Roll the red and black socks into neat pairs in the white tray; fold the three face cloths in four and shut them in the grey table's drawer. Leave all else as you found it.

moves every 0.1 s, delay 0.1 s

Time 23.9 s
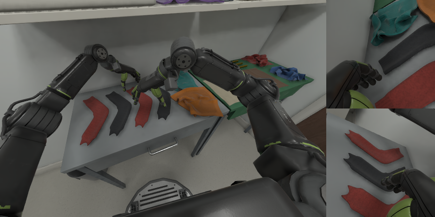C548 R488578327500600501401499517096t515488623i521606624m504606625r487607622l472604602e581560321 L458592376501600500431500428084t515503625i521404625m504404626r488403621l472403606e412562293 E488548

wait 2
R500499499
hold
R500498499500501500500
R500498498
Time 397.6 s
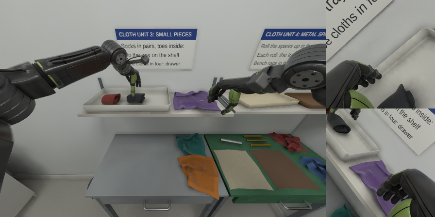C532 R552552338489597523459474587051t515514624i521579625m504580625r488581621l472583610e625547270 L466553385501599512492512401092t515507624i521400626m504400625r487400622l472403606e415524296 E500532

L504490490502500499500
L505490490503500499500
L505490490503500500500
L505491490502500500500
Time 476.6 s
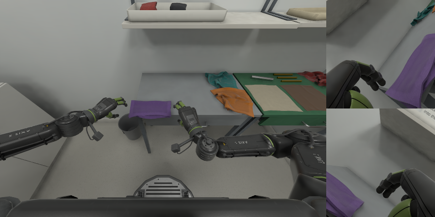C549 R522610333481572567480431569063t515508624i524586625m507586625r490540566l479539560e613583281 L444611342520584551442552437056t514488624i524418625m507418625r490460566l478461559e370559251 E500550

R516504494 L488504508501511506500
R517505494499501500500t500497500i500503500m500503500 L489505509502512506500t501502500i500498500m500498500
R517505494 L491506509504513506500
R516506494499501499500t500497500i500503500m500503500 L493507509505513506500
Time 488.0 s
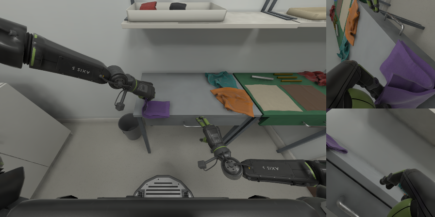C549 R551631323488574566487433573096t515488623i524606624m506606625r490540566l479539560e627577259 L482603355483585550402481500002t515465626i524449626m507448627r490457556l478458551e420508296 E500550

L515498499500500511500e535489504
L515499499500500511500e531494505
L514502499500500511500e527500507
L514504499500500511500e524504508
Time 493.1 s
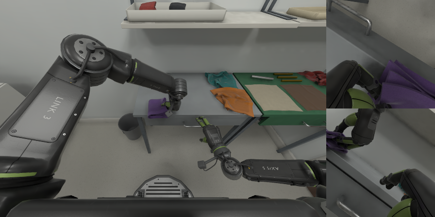C550 R551631323488574566487433573096t515488623i524606624m506606625r490540566l479539560e627577259 L504619355438561550429429499002t516466626i524450626m507448627r490457556l478458551e457531311 E500550

hold
L497498498
L495497498t501481494i498508497m498507496r500501501l500500501e493501501
L494496499t500490496i500500499m499500497r500501502l501501503e492503502
L495496499t500496498i500495499m499496498r500503506l501502507e492504502
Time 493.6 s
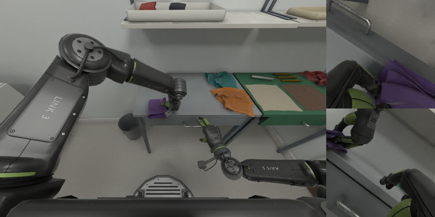C549 R551631323488574566487433573096t515488623i524606624m506606625r490540566l479539560e627577259 L503618354439561550429429500002t515466626i524449626m507448627r490457556l478458551e455531312 E500550

L498496499t500502499i500491500m500491499r500502506l500502505e494506502
L498497499t500501499i499492499m500494499r500501504l500501503e495506502
L500497499t499506499i499489499m500491500r500500502l500500502e497506502
L501497499i500494500m500495500r500500502e498507502
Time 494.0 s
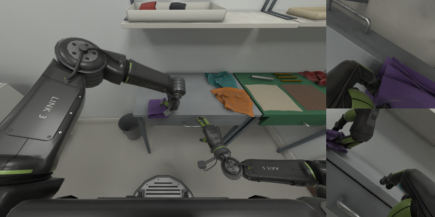C550 R551631323488574566487433573096t515488623i524606624m506606625r490540566l479539560e627577259 L502617354439561550429429500011t515466624i524440625m506440625r490460562l478461557e452533312 E500550

L504497499t500506500i500495500m500496500r500500502e500506501
L506497499t500505500i500497500m500497500r500500502l501500501e503507501
L508497499i500497500m500497500r500500502l501500501e505507501
L508497499t500505500i500496500m500496500e505508501
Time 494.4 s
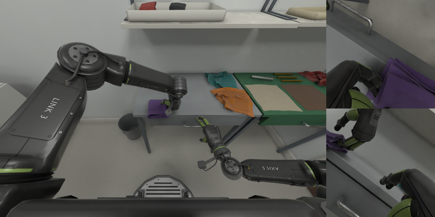C550 R551632323488574566487433573096t515488623i524606624m506606625r490540566l479539560e627577259 L504616354439561550429429500024t515472624i523434625m506434625r490460565l479461559e453536313 E500550

L509496499500500499500e504508501
L509496499500500498500t500504500i500496500m500496500e503507501
L508495499500500497500e501506501
L507493498500500497500t500503500i500497500m500496500e499505501
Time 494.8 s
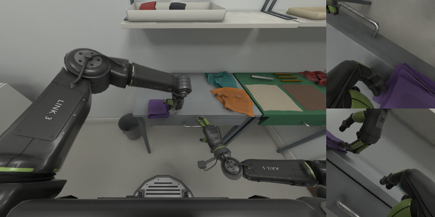C550 R551631323488574566487433573096t515488623i524606624m506606625r490540566l479539560e627577259 L508615354440562550428431500032t515477624i523429625m506430625r490460566l479461559e454539313 E500550

L505491497500500496500
L503489497500499494500t500503500i500498500m500498500
L501488497500499494500
L500487497499499494500m500499500
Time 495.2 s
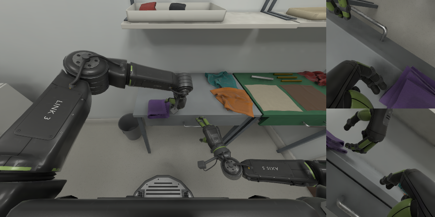C550 R551632323488574566487433573096t515488623i524606624m506606625r490540566l479539560e627577259 L511612353444567549423436499038t515480624i523427625m506426625r490460566l479461559e451539313 E500550

L500488497499498494500
L500488497499498494500t501501500i500499500m500499500
L499488497500498494500
L499488497500498494500m500499500
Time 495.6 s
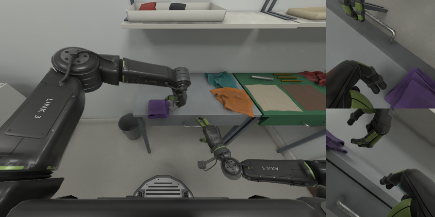C550 R551632323488574566487433573096t515488623i524606624m506606625r490540566l479539560e627577259 L512607352449572547418443498040t515481624i523426625m507425625r490460566l479461559e446537313 E500550

L499488497499499494500
L499488497499499495500
L498492498500499497500
hold
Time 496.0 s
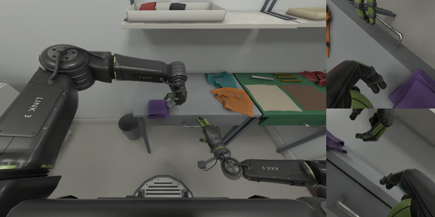C550 R551632323488574566487433573096t515488623i524606624m506606625r490540566l479539560e627577259 L512603351454576545414449497041t515481624i524425625m507425625r490460566l479461559e442535313 E500550

hold
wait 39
Rt501501500i500501500
Rt519509502i500508497m500504500r500500502
Rt549540496i501520489m500514497r500500517l500500506
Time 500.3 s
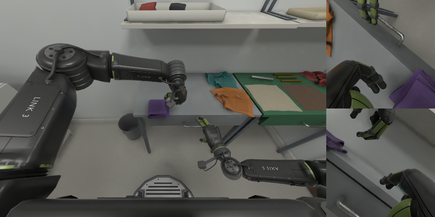C550 R551632323488574566487433573096t519490624i524607624m506607625r490540567l479539560e627577259 L511603351454576545414450497041t515481624i524425625m507425625r490460566l479461559e442535313 E500550

Rt559570479i502530481m499534488r496528548l496510532
Rt537590459i503533473m498534485r493580545l486547543
Rt495582454i502520482m498529482r493599515l480578522
Ri501509490l484570498
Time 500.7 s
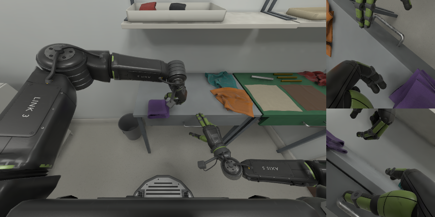C550 R551632323488574566487433573057t581567596i526638604m505641613r485588621l470562602e627577259 L511603351454576545414450497041t515481624i524425625m507425625r490460566l479461559e442535313 E500550

Rt481522487i500502497m500508492r500525488l492538484
Ri499493505m500499501r500506495l500512489
Rt500499502i498470512m500478513r501490506l501500499
Rt502497503i497451506m500452515r502469509l505483508
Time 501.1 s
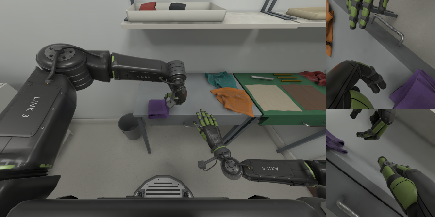C550 R551632323488574566487433573025t559602575i526635606m504650605r483636605l459619589e627577259 L511603351454576545414450497041t515481624i524425625m507425625r490460566l479461559e442535313 E500550

Rt504495504i498451495m500441504r503451504l506465508
Rt504495503i499473491m500459496r503457497l507459502
Rt505497501r502473491l505470495
Rt503498501i500497498m500493496l502485495
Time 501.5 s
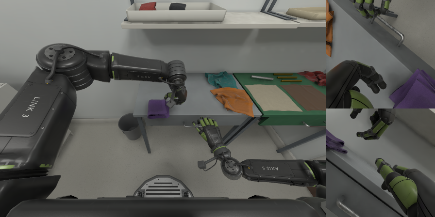C550 R551632323488574566487433573000t562597579i523583606m504589614r486586610l467579596e627577259 L511603351454576545414450497041t515481624i524425625m507425625r490460566l479461559e442535313 E500550

Rl501494497
Rl500497498 B499500500
B490500500
B474500500
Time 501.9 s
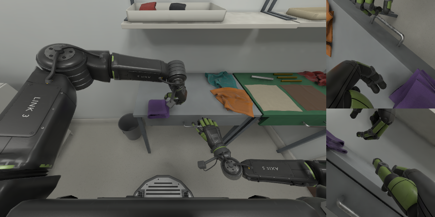C550 R551632322488574566487433573000t564596580i523581605m504584611r487579605l468569591e627577258 L511603351454576545414450497041t515481624i524425625m507425625r490460566l479461559e442535312 E500550

B459500500
B451500500
B450500500
B456500500
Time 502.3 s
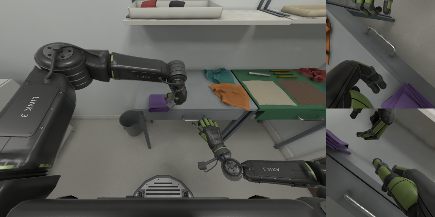C549 R551631322488574566487433573000t564596580i523581605m504584611r487579605l468569591e627577256 L512602351454576546414450496041t515481624i523425625m507425625r490460566l479461559e442535310 E500550

B470500500
B487500500
hold
hold
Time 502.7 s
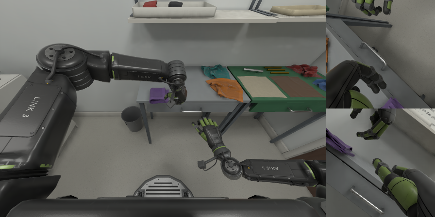C549 R551631324488574566487433573000t564596580i523581605m504584611r487579605l468569591e627577262 L511602353454576546414450496041t515481624i523425625m507425625r490460566l479461559e442536315 E500550

hold
hold
hold
hold
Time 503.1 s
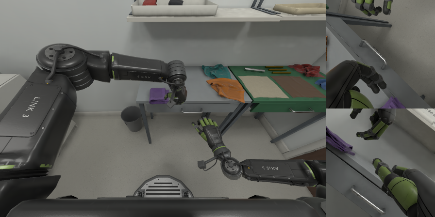C550 R551632323488574566487433573000t564596580i523581605m504584611r487579605l468569591e627577259 L511603351454576545414450497041t515481624i523425625m507425625r490460566l479461559e442535313 E500550

hold
hold
hold
R499501504502500500500 L492494500500500494500t500502500i500499500m500499500
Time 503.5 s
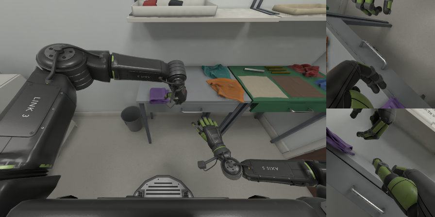C550 R551632323488574566487433573000t564596580i523581605m504584611r487579605l468569591e627577259 L511603351454576545414450497041t515481624i523425625m507425625r490460566l479461559e442535313 E500550

R498503508504499500500 L485490500501500488500i500498500
R497504510504499501500 L481490500501500485500
R497504510504499501500 L483492500501500484500t500502500i500498500m500499500
R498504510504499501500 L484493501501500484500
